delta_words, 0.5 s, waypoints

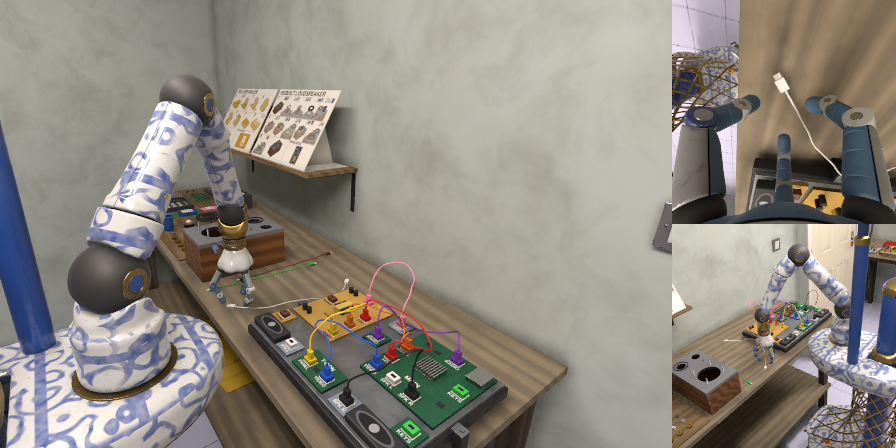R -259 540 928, -1 100 1, 94 0 34, 58, tips 0 -39 146, 30 18 147, -31 18 147. Base. Camera 588, 1 33 95, 100 -2 0

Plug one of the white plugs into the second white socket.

R left 2 down 1 away 12 cw 30 tipleft 1 close 1t500500500i500500500m500500500
